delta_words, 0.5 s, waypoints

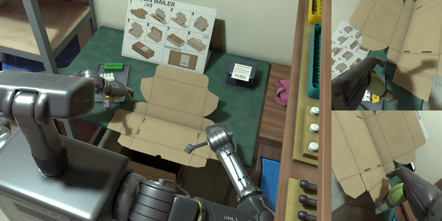R 208 1005 720, 29 95 7, -17 -2 99, 96, tips 15 -9 124, 24 100 126, 6 103 125, -10 40 66, -22 39 60. L -175 1006 927, -9 99 14, -85 0 -53, 96, tips 15 12 123, 24 -106 124, 7 -107 125, -10 -40 66, -21 -39 60. Base. Camera 1889, 1 75 66, 100 -2 0

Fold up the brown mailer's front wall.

R right 50 down 27 away 41 tipnear 2 cw 4 tipleft 6 close 1t500500500i500503499m500500501r500499500l500500500 L left 9 down 25 near 16 tipaway 3 ccw 9 tipleft 1t500500500i500500500m500500500r500500499l500500500 B500500500
